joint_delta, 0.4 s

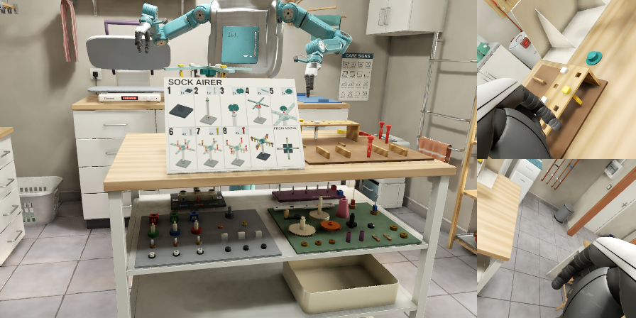R joints -14 64 28 127 61 -77 25, 378 -417 1234, 5 3 -100, 100 -2 4, 27, tips 15 18 124, 15 76 125, 6 44 75. L joints -9 63 -8 115 36 -55 41, 392 400 1062, -1 -2 -100, -99 -11 1, 28, tips 15 -17 124, 15 -77 126, 6 -43 74. Torso joints 538. Base. Camera 2027 559 1208, -93 -27 -27, -28 96 2

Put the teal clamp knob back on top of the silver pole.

R490496512503496501474499t500500500m500500500 L494504500500492507493499t500500500i500500500m500500500 B500500500
